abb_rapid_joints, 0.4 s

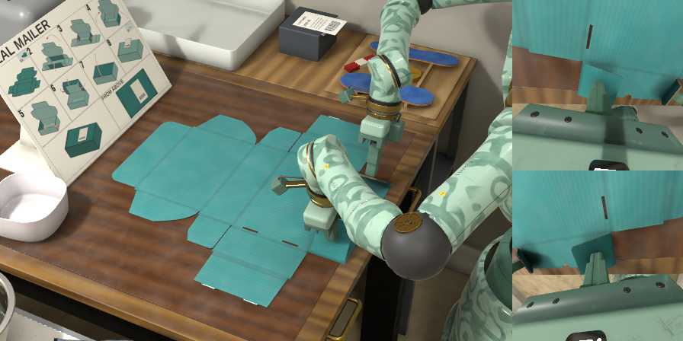R joints 85 14 -95 110 91 -88 131, 395 51 41, 3 24 -97, -12 -96 -24, 0. L joints 77 66 -83 119 106 -83 69, 422 256 40, -4 -23 -97, -11 -97 24, 0. Torso joints 213. Base. Camera 168 1358 1101, 26 -73 -63, -94 -33 -1
T_ROB_R: MoveAbsJ [84.8,13.8,-95.0,110.1,91.2,-88.1,130.9], vmax, fine, tool0;
T_ROB_R: g_MoveTo 0.0;
T_ROB_L: MoveAbsJ [76.7,66.3,-83.1,119.5,105.8,-83.4,68.7], vmax, fine, tool0;
T_ROB_L: g_MoveTo 0.0;
Set_torso [213.0];
Set_base [0.0,0.0,0.0];

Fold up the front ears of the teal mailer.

T_ROB_R: MoveAbsJ [86.9,9.5,-95.7,106.4,94.6,-90.6,132.4], vmax, fine, tool0;
T_ROB_L: MoveAbsJ [78.5,63.6,-84.1,121.4,104.4,-87.2,75.7], vmax, fine, tool0;
Set_base [0.1,0.1,0.0];
